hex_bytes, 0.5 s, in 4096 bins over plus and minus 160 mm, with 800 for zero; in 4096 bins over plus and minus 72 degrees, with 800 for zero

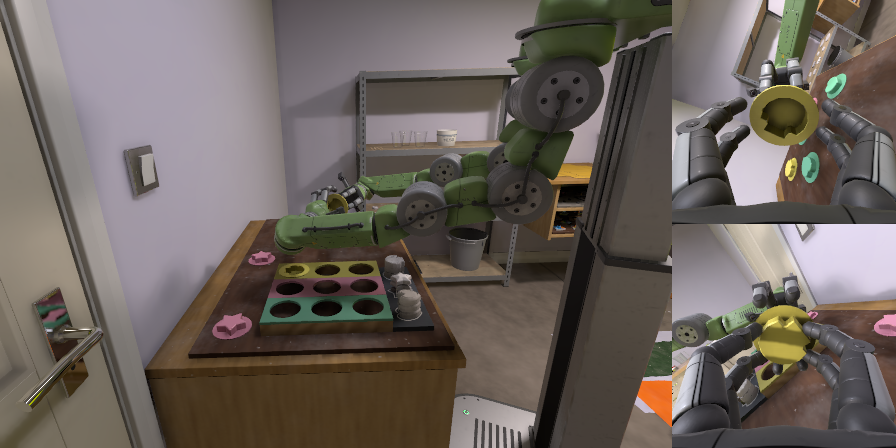R -1 285 999, -41 0 -91, -79 51 35, 43, tips 19 -31 146, 18 28 146, -18 30 146, -18 -29 146. L -12 284 977, 40 1 92, 33 93 -15, 83, tips 19 49 146, 18 -49 146, -18 -50 146, -18 49 147. Base. Camera 456, -1 33 95, 100 3 0

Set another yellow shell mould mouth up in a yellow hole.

800800800800800800C728008008008008008008008008008008008008017FF8067FD7FF7FA6A28007C08018008348018008308008007C9800800800800
